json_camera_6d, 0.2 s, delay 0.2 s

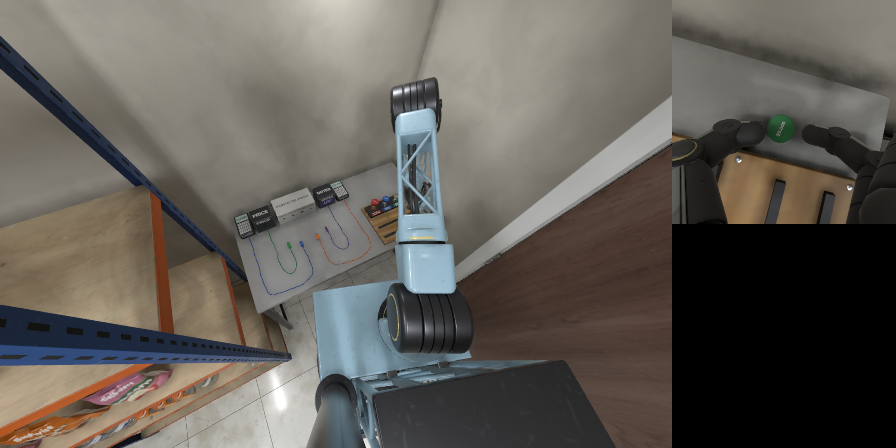R 459 -94 1234, 40 22 89, 62 65 -44, 38, tips 0 -32 158, 30 125 157, 0 29 160, -30 124 158. Base. Camera 1828, 0 -52 -85
{"arm": {"position": [0.459, -0.094, 1.234], "rotation": [0.672, -0.730, -0.123, 0.621, 0.646, -0.443], "gripper": 0.038, "thumb": [0.000, -0.032, 0.158], "index": [0.030, 0.125, 0.157], "middle": [0.000, 0.029, 0.160], "ring": [-0.030, 0.124, 0.158]}, "base": [0.000, 0.000, 0.000]}

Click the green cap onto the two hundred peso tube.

{"arm": {"position": [0.458, -0.090, 1.245], "rotation": [0.672, -0.730, -0.123, 0.622, 0.646, -0.442], "gripper": 0.038, "thumb": [0.000, -0.032, 0.158], "index": [0.030, 0.124, 0.158], "middle": [0.000, 0.029, 0.160], "ring": [-0.030, 0.124, 0.157]}, "base": [0.000, 0.000, 0.000]}
